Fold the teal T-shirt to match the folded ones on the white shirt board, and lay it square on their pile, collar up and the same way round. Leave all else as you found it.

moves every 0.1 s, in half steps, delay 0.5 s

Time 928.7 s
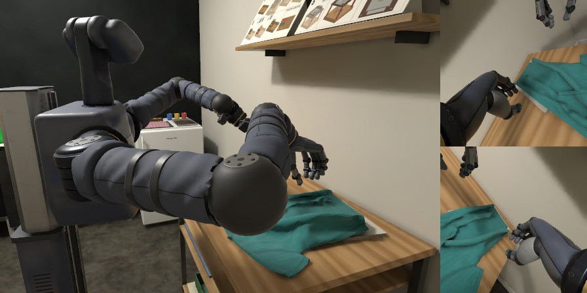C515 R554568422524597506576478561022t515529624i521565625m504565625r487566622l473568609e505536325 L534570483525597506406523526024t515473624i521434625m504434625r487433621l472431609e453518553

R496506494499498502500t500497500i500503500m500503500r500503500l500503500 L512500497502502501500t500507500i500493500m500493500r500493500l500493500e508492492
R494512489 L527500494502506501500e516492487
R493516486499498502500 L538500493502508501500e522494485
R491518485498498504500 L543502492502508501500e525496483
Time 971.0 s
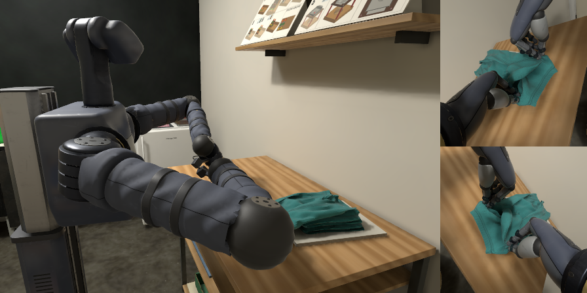C515 R517608433505600501571495570000t512541625i521549625m506554627r488547621l473549609e511554335 L509608466506600502406505533000t515455625i523444627m505455624r487453622l472451609e465537549

L500500500
hold
hold
hold
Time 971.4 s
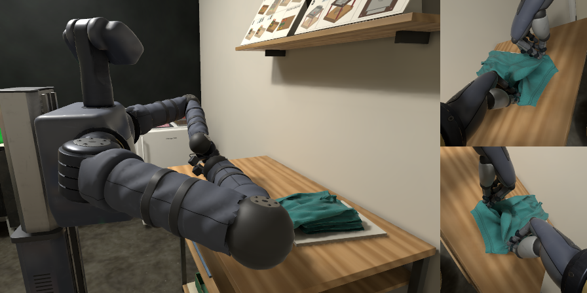C515 R515606433506600501571495570000t512541625i521549625m506554627r488547621l473549609e511553335 L508606466506600502406505533000t515455625i523444627m505455624r487453622l472451609e465536550

R502490501501500498500 L502490501501500498500
R504480502 L504480502
R506474501501500498500 L506474502499500497500
R508472501 L508472501
R510472502501500498500e501478503 L510472502501500498500
R512470503e502474501 L512470503
R512470503501500498500 L514470504501500498500
R514468504 L514470504501500498500
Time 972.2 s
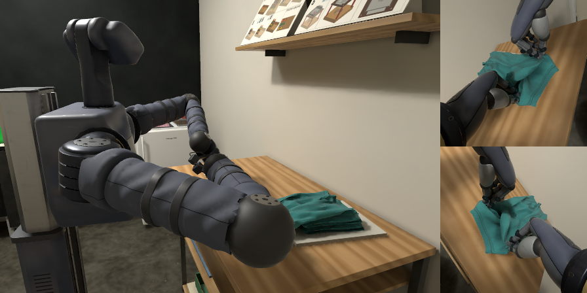C515 R516603433507600502571493570000t512541625i521549625m506554627r488547621l473549609e511552334 L508603466507600502406506533000t515455625i523444627m505455624r487453622l472451609e464534550

R517466505499500497500 L515466505502500496500
R518466503500500496500 L518466503e494474499
R520468504 L520468504499500497500
R522468505501500498500 L522468505499500497500
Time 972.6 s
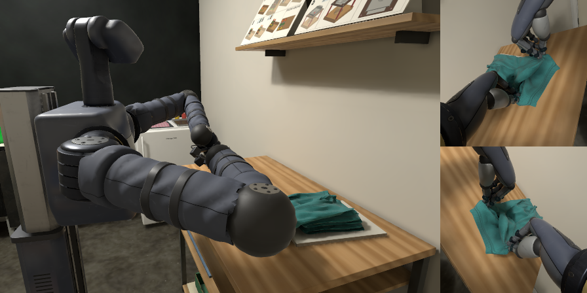C515 R518596433508600502571492570000t512541625i521549625m506554627r488547621l473549609e511547335 L511596467509600502406507533000t515455625i523444627m505455624r487453622l472451609e463530550

R524468506501500498500 L524468506502500496500
R525466507502500496500 L525466507502500496500
R530466506502500496500 L530466506
R533466505502500496500 L534466508500500496500
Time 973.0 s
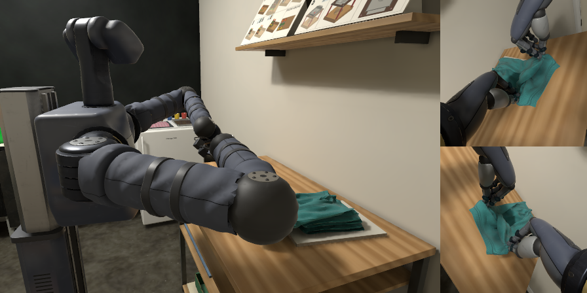C515 R522590434511599502570491570000t512541625i521549625m506554627r488547621l473549609e511543335 L514590467510599503406509533000t515455625i523444627m505455624r487453622l472451609e462526550

R536468507 L535468509
R540470509502500496500e503480508 L537468510502500496500e501480494
R542470509 L542470509502500496500
R542472509500500496500 L544474508
